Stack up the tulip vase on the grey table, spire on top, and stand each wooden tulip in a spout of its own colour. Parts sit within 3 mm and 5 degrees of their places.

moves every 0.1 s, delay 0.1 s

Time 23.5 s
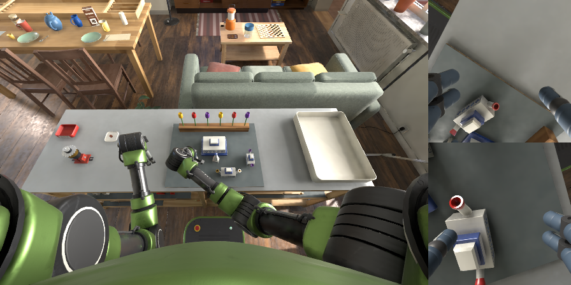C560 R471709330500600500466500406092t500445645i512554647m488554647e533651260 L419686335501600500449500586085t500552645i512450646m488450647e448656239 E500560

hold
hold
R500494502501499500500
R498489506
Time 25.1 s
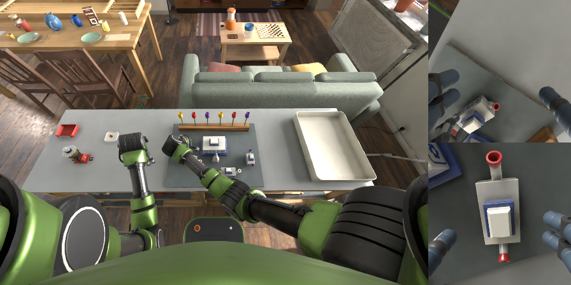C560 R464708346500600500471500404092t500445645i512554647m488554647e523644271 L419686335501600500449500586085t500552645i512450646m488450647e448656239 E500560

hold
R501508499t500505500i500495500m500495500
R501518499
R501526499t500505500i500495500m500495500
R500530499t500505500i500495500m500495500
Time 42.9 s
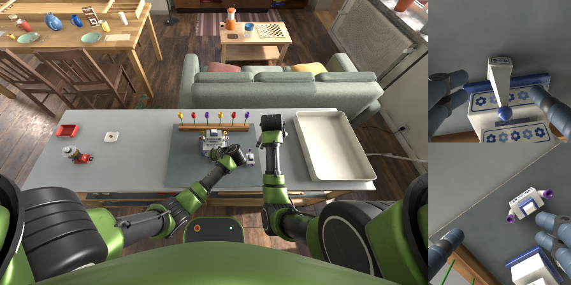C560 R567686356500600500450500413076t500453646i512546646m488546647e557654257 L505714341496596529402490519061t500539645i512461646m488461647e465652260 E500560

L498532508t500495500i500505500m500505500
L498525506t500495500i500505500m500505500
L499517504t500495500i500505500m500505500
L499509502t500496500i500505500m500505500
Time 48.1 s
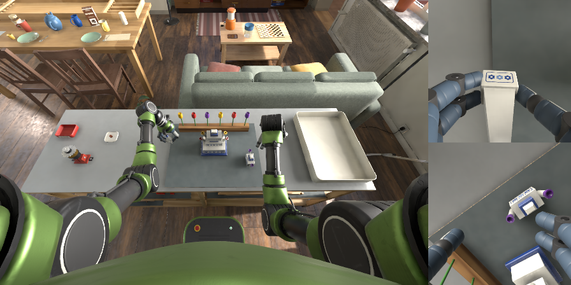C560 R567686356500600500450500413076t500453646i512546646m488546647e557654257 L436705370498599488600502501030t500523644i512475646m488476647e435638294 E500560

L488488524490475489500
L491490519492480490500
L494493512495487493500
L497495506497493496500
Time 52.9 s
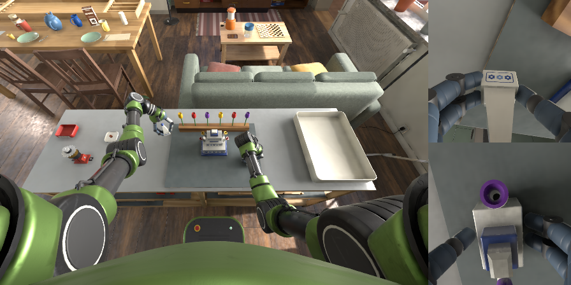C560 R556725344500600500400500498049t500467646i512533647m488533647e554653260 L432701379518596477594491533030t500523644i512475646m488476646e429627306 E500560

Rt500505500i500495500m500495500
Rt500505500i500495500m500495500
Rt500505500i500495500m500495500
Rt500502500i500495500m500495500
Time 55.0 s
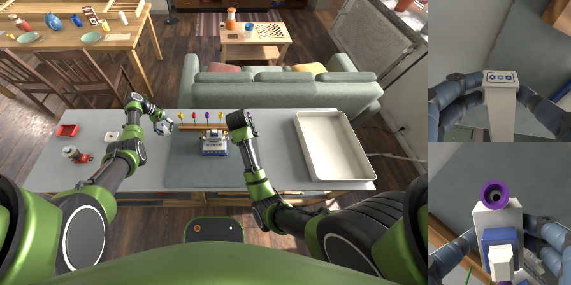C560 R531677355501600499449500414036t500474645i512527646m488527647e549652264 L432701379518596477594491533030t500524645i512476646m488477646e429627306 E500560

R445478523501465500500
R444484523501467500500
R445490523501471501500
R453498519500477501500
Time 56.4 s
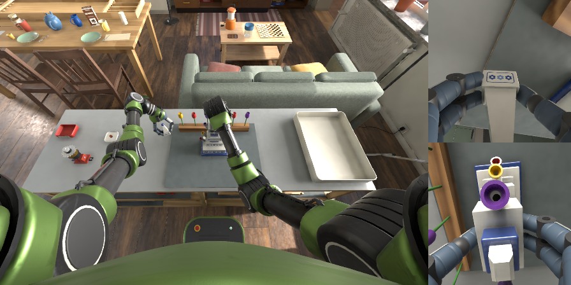C561 R503674368500600500501500400036t500474645i512527646m488527647e539646277 L432701379518596477594491533030t500524645i512476646m488477646e429627305 E500560

R500509498
R500511498
R500512498
R501511499
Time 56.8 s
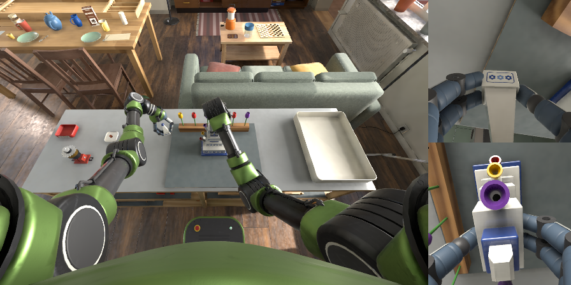C561 R502678367501600499501499400036t500474645i512527646m488527647e540647276 L432701379518596477594491533030t500524645i512476646m488477646e429627305 E500560

R501509499
R501508499500500500500
hold
R501503499
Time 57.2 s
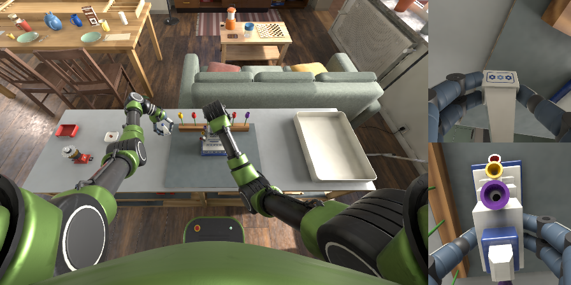C561 R502681368501600498501498400036t500474645i512527646m488527647e540647276 L432701379518596477594491533030t500524645i512476646m488477646e429627305 E500560

R501500499
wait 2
Rt500511497i500491498m500490498
R501499499t500499500i500499500m500499500 L502497499
R501498499t500498500i500501500m500501500 L506490498500501500500
R501497499t500498500i500503500m500503500 L513482497
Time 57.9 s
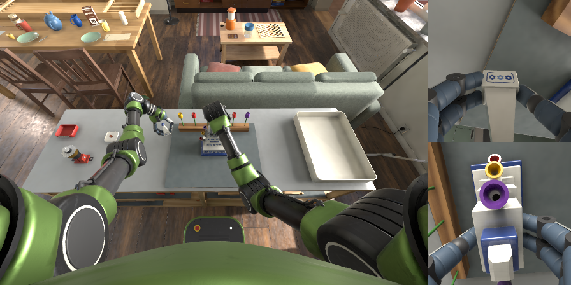C560 R502681368501600498501498400039t500472645i512528647m488528647e540647276 L433700379518596477594491533030t500524645i512476646m488477646e429627305 E500560

R501495499t500497500i500504500m500504500 L524472495500503500500
R501492499t500492500i500508500m500508500 L536464493499504500500
R501482499t500490500i500508500m500508500 L547458491499506500500
R502471499500501500500 L553455490499507500500
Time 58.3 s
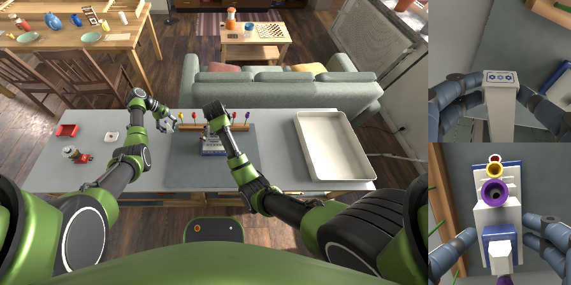C561 R502679368501600498501498400052t500465645i512534647m488534647e540647276 L443690378517596476595491529030t500524645i512476646m488477646e434632301 E500560

R503458499500503500500 L557456489499508500500
R505448499500505500500 L558457489499508500500
R509440500500506500500t500500501 L560458489499509500500
R515438501500507500500 L561459489499509500500
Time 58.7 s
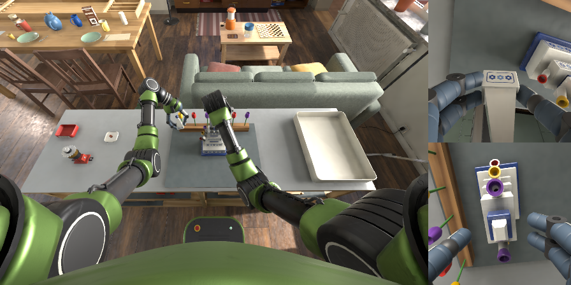C560 R504663368501600499496499400060t500461645i512537646m488537647e537644281 L461676375514595473598491520030t500524645i512476646m488477646e443635300 E500560

R524440503500508500500 L562461489499509500500
R533447504500508500500 L562463489499508501500
R544460506500509500500 L564466489499508501500
R553474507500509500500 L564470489499508500500
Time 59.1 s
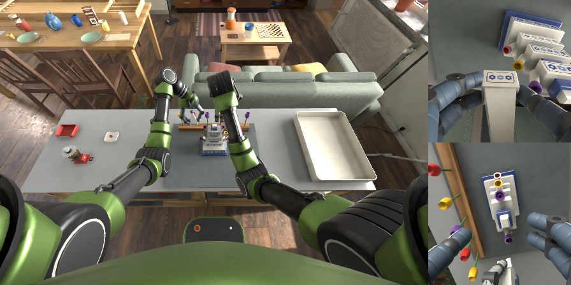C561 R513645370500600499487499401059t500461646i512537646m488537647e538640288 L482663371510595471599493510030t500524645i512476646m488477646e452633301 E500560

R560490507500510500500 L560478489499507500500
R563502508500510500500 L553487490499505500500
R563514508500510499500 L539499492499503500500
R562521508501510499500 L524508494
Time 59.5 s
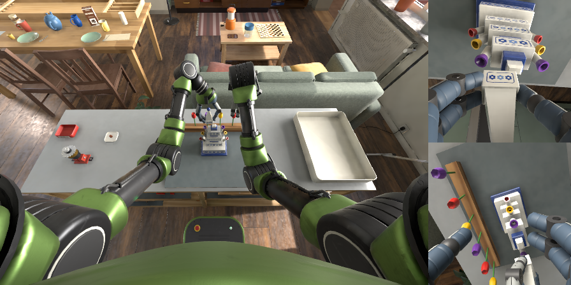C561 R533644373500600499476499403059t500461646i512537646m488537647e545641289 L500658368507595470600493503030t500524645i512476646m488477646e460631303 E500560

R560527508501510499500 L511509497500501499500
R558530508501510500500 L504506498
R557533508500510500500
R556533508501510500500
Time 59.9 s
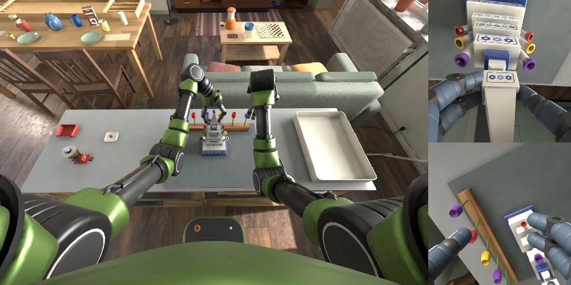C561 R553654376500600499464499407059t500461646i512537646m488537647e553644286 L503661368508595469600493502030t500524645i512476646m488477646e461631302 E500560

R556534508501509499500
R556533507501509499500
R554530507501508499500
R550526506501507500500
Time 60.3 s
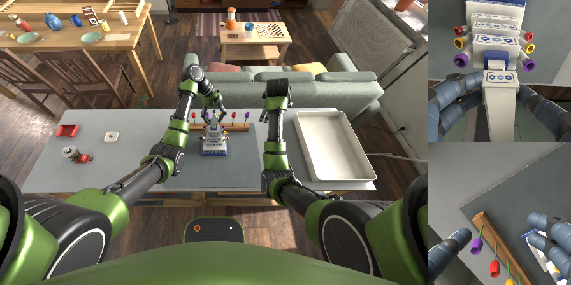C561 R572665379500600500455500411059t500461646i512537646m488537647e559645284 L503661368508595470600492502030t500524645i512476646m488477646e461631302 E500560

R542519505
R532512504500503500500
R519505502
hold
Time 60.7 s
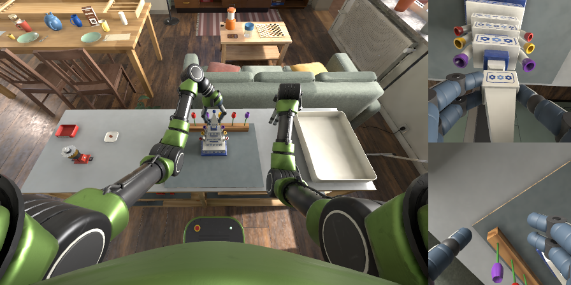C561 R584671380499600500451499413059t500461646i512537646m488537647e563644284 L503661368508595470600492503030t500524645i512476646m488477646e461631302 E500560

hold
R500499499
hold
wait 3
R498499498 L498499499
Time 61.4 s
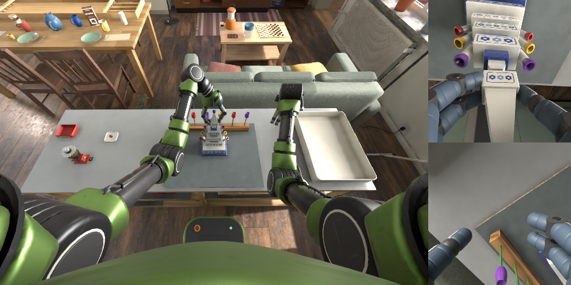C561 R585671381500600500451500413059t500461646i512537646m488537647e564644285 L503661368508595469600492502030t500524645i512476646m488477646e461631302 E500560

hold
hold
R499498499
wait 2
L499503499500501501500
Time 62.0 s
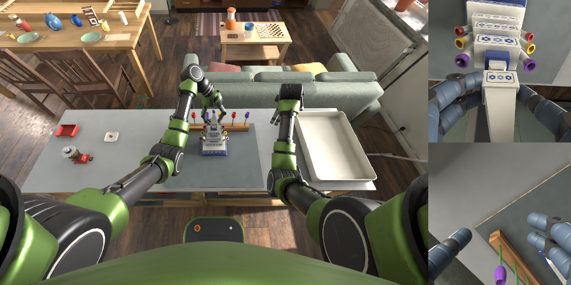C561 R584671381500600500451500413059t500461646i512537646m488537647e564644284 L502661368508595470600492502030t500524645i512476646m488477646e461631302 E500560

L498507499500502501500
L498510499
L499511499
L499511499
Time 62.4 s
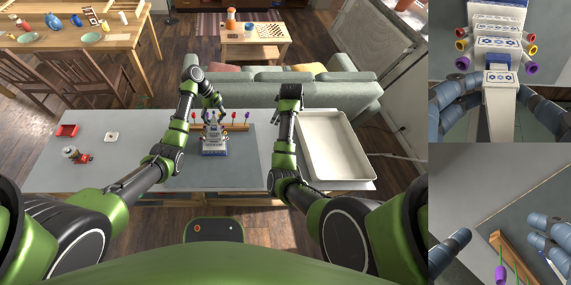C561 R584671381500600500451500413059t500461646i512537646m488537647e564644285 L502663368507595469600493501030t500524645i512476646m488477646e461631302 E500560

L499511499
L499509499
L499507498
L499504498
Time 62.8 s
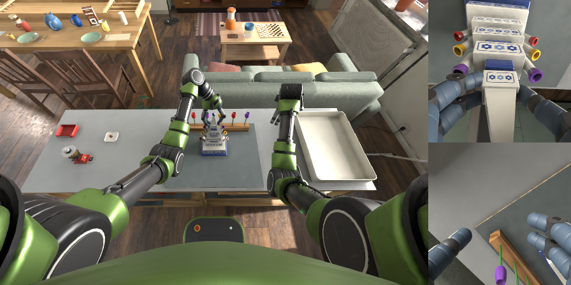C561 R584671381500600500451500413059t500461646i512537646m488537647e564644285 L502667368507595469600493501030t500524645i512476646m488477646e461632302 E500560

hold
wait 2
Rt500502500i500499500m500499500 L500499499t500490497i500509498m500511497
Rt500506499i500495500m500495500 L500498499t500500499i500501500m500501500
Rt500502500i500499500m500499500 L500497499t500501500i500499500m500499500
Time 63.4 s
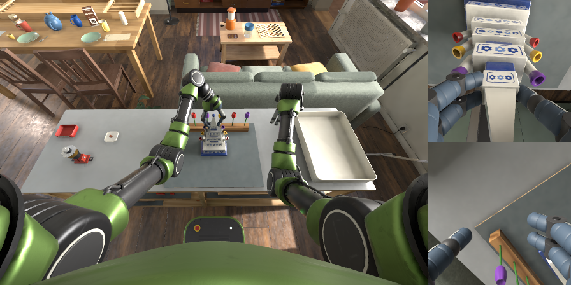C561 R584671381500600500451500413057t500463646i512537647m488537647e564644285 L502668368507595469600493501032t500525645i512476646m488476647e461632302 E500560

Rt500507498i500494499m500494499 Lt500502500i500497500m500497500
Rt500501500i500498500m500498500 L499495499t500503500i500496500m500496500
R498499499t500505500i500496500m500496500 L499493499501501500500t500508500i500492500m500491500
R490500503t500499501i500500501m500500501 L499487502505503500500t500509500i500492500m500491500
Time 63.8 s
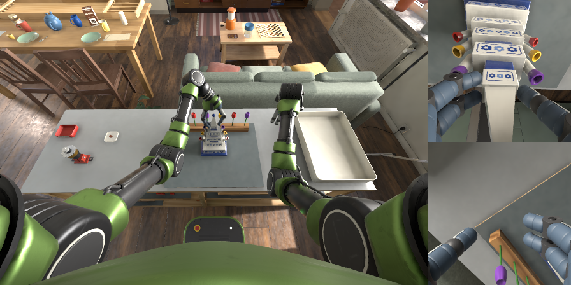C561 R584671381500600500451500413049t500467645i512533646m488533647e564644285 L502667368506595470600493501040t500529645i512471646m488472647e461631302 E500560

R479500507501499500500m500501500 L499483506510507500500
R466501513501498499500i500501500 L498484515520513500500t500504501
R455502517500496499500 L497488523528519500500
R448504520500495500500t500499500 L495492529534525501500
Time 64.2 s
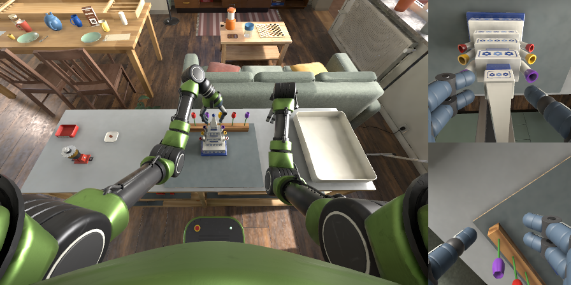C561 R575671385500600500453500412049t500467646i512533647m488533647e560643287 L501662373504599487599494487053t500536645i512466646m488465647e461632301 E500560

R444504522500494500500 L494495532537528503500
R442505523501494500500 L493497534537530505500
R442505523501494500500 L491499534537530506500
R442507523501494500500 L489501534536532507500
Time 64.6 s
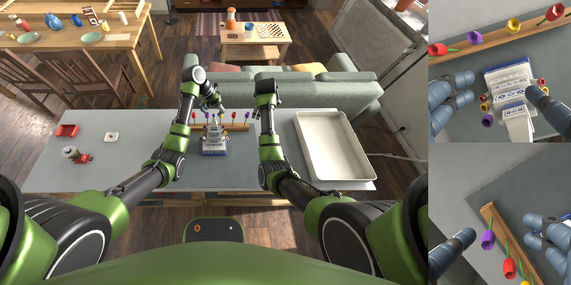C561 R557673392501600500459500409050t500466646i512533646m488533647e554640292 L500661385503596528589511456054t500536646i512465646m488465647e462635298 E500560

R442508522501494500500 L488503534535533509500
R446510520501495500500 L487505533533534510500
R451512518501496501500 L486506532532534512500
R463513514501497501500 L485508531531535513500
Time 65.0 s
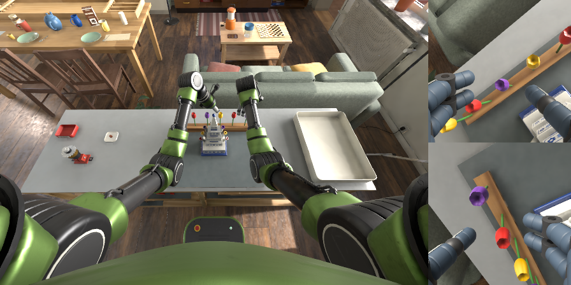C561 R539677400501600501464501407050t500466646i512533646m488533647e547635298 L496663398511579560565540436054t500536646i512465646m488465647e459637295 E500560

R475514509 L484509529530536515500
R487509504 L484509527528537516500
R494505501 L484510525527537517500
L484510522525537518500
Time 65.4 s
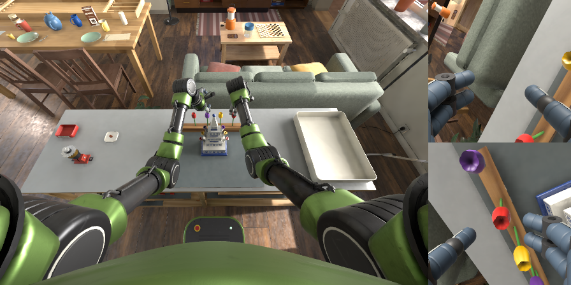C561 R532681403500600501466501406050t500466646i512533646m488533647e544633301 L491666408528559576527571435054t500536646i512465646m488465647e456639294 E500560

L484510519523535518500
L488507512516526514500
hold
L499500501
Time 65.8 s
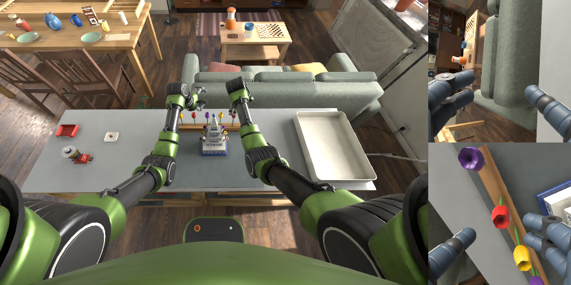C561 R532681403500600501466501406050t500466646i512533646m488533647e544633300 L487668413544549575495585447054t500536646i512465646m488465647e453638295 E500560

hold
hold
hold
hold
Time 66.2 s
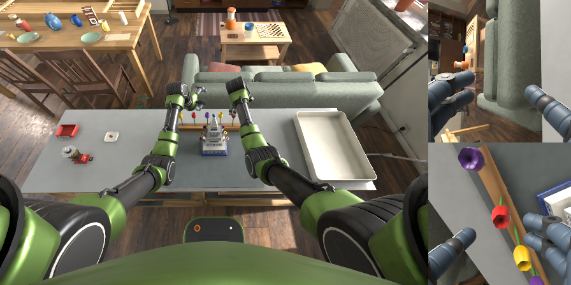C561 R532681403500600501466501406050t500466646i512533646m488533647e544633300 L487668414544549575494585448054t500536646i512465646m488465647e453638295 E500560

hold
hold
L501499499
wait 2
L495502504507512507500
L489506509513524514500
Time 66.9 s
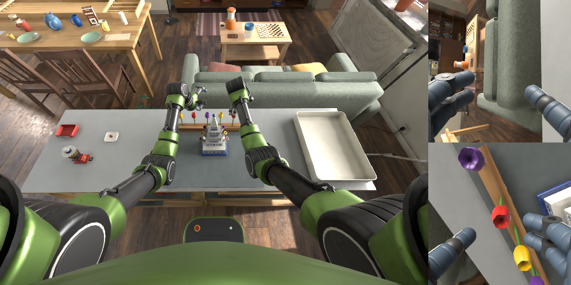C561 R532681403500600501466501406050t500466646i512533646m488533647e544633301 L487668414546549575491586450054t500536646i512465646m488465647e453637296 E500560

L485509511516532519500
L484510509516533520500
L486509507514532520500
L487508504512530520500
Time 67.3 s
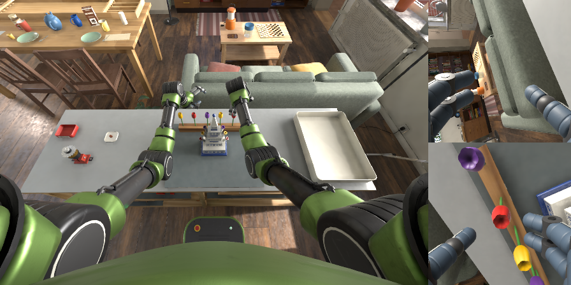C561 R532681403500600501466501406050t500466646i512533646m488533647e544633300 L483672418561547563458587475054t500536646i512465646m488465647e451634300 E500560

L489506502511528520500
L490506500510526519500
L491506499509525519500
L491505499508525518500
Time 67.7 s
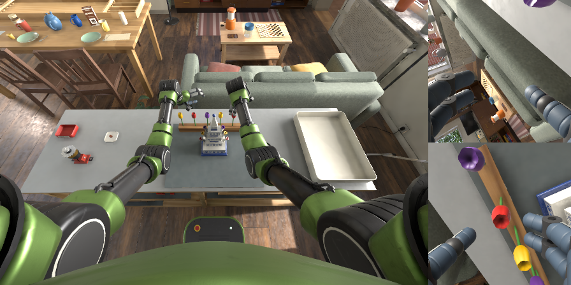C561 R532681403500600501466501406050t500466646i512533646m488533647e544633300 L479674418568555549436577502054t500536646i512465646m488465647e449631303 E500560

L492505497507525519500
L492504496507525519500
L493504495506525520500
L494504493506526521500
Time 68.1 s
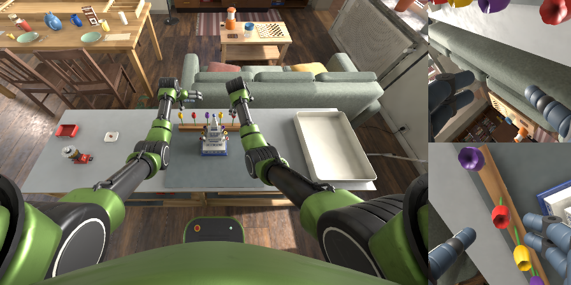C561 R532681402500600501466501406050t500466646i512533646m488533647e544633300 L476677417567566534426560528054t500536646i512465646m488465647e449629306 E500560

L494504491505527523500
L495504489505528524500
L495503487504530526500
L496503484504531528500
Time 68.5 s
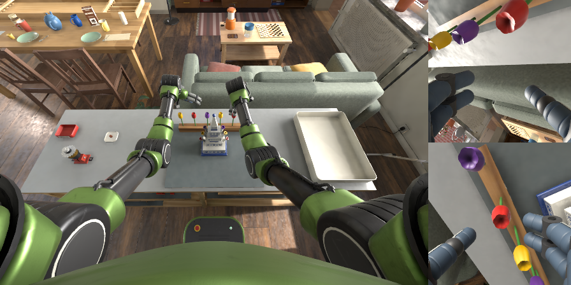C561 R532681403500600501466501406050t500466646i512533646m488533647e544633300 L474679414555582518426537556054t500536646i512465646m488465647e451628307 E500560

L497503481503533531500
L498503478502533532500
L500501478501532532500
L500501477500530531500
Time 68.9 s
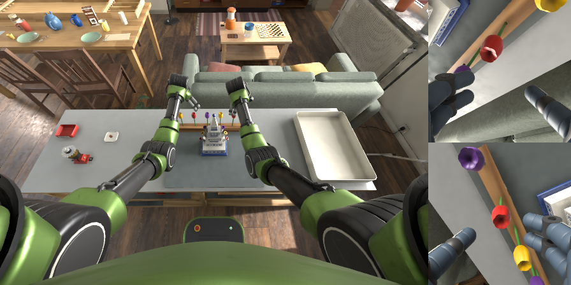C561 R532681402500600501466501406050t500466646i512533646m488533647e544633300 L472680407527596505444511582054t500536646i512465646m488465647e456630304 E500560

L501500480499525526500
L501500484499519520500
L500499490499511512500
hold
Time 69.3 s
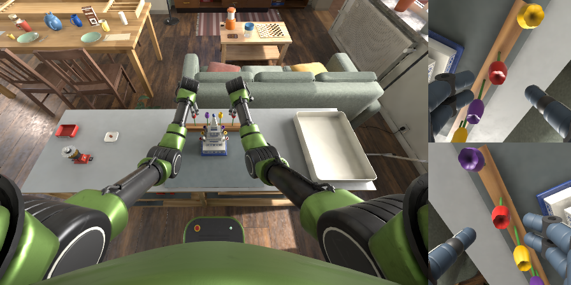C561 R532681403500600501466501406050t500466646i512533646m488533647e544633301 L472680402502600501464500593054t500536646i512465646m488465647e459633300 E500560

L500499497
R500499499
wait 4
R501499499
hold
hold
R501508498500499500500t500505500i500495500m500495500 L500508500t500495500i500505501m500505500
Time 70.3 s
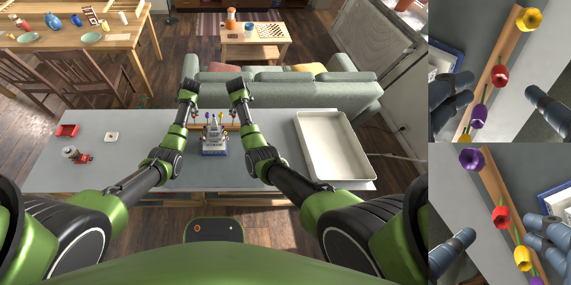C561 R532681403500600501466501406050t500466646i512533646m488533647e544633300 L472680401501600500465500594054t500536646i512465646m488465647e460633300 E500560

R501517498499499500500 L500518500
R501525498t500505500i500495500m500495500 L500526500t500494500i500505500m500505500
R500526499t500505500i500495500m500495500 L500528500t500494500i500506500m500505500
R500523499t500505500i500495500m500495500 L500524500t500494500i500506500m500505500
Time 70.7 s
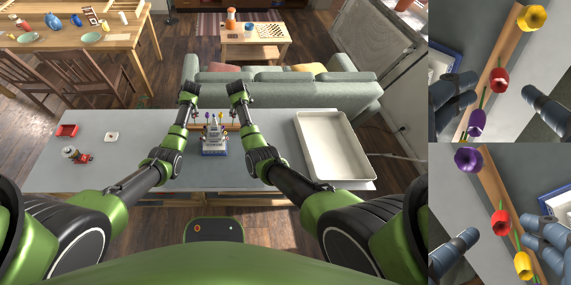C561 R532686403500600500467500406041t500471646i512528647m488529647e544633301 L472687402501600500465500594044t500531646i512470647m488469647e460633300 E500560

R500518499t500505500i500495500m500495500 L500518499t500494500m500506500
R500510498t500505500i500495500m500495500 L500510499t500494500i500506500m500506500
Rt500505500i500495500m500495500 Lt500494500i500506500m500505500
Rt500505500i500495500m500495500 Lt500494500i500506500m500506500
